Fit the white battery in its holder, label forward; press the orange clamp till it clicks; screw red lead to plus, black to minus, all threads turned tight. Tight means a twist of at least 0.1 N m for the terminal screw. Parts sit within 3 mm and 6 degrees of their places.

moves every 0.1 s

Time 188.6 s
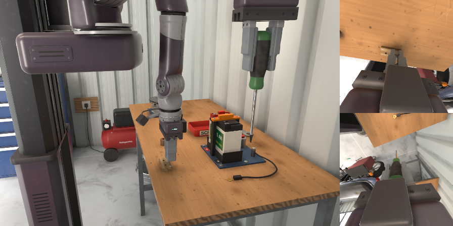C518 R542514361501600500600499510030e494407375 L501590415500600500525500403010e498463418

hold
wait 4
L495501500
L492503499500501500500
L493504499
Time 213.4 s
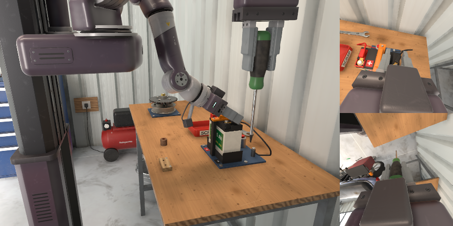C518 R542514361501600500600499510030e494407375 L554559425582553520524499403033e484467435

hold
hold
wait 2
R501498509500506500500 L499500501501500500497
R505496518500514500500e504496506 Le497504502
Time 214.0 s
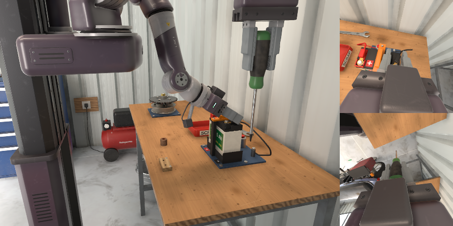C518 R542514363500600500600500504030e495407375 L554559425582553520524500403030e484467435

R509494529500522500500e506495510
R512493537500528499500 L499499501
R513493542500532499500
R514493543501534500500
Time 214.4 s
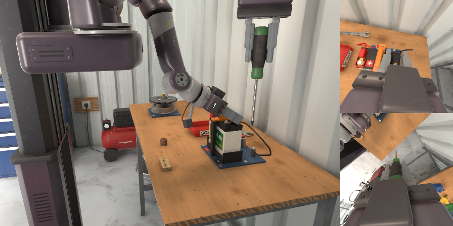C518 R547511378501600499593499464030e497406380 L554559425582553520524500403030e483468436

R514493543501535500500 L499498500500500500497
R514493543501535500500
R512493546500534499500
R509493549500531499500
